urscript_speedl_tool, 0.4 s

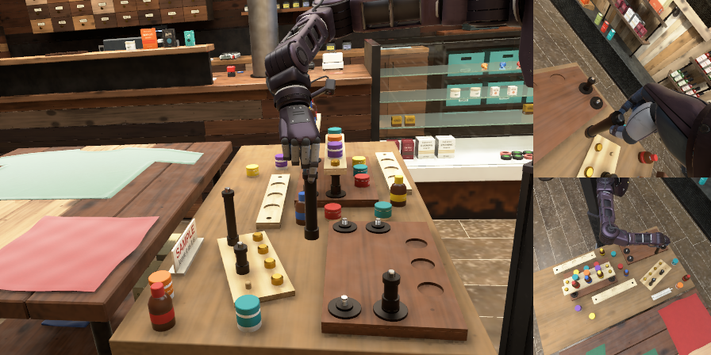R 54 256 710, 0 100 1, 12 1 -99, 11, tips 12 22 104, 13 54 105, 6 38 53, -8 35 47, -18 35 43. Base. Camera 477, -2 34 94, 100 7 0

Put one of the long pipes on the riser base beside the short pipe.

speedl(in_tool([0.037, 0.118, -0.001, 0.00, -0.01, -0.69]), a=5)
rq_move(255)
set_thumb([0.000, 0.000, 0.000])
set_index([0.000, 0.000, 0.000])
set_middle([0.000, 0.000, 0.000])
set_ring([0.000, 0.000, 0.000])
set_little([0.000, 0.000, 0.000])
set_base([0.000, 0.000, 0.000])
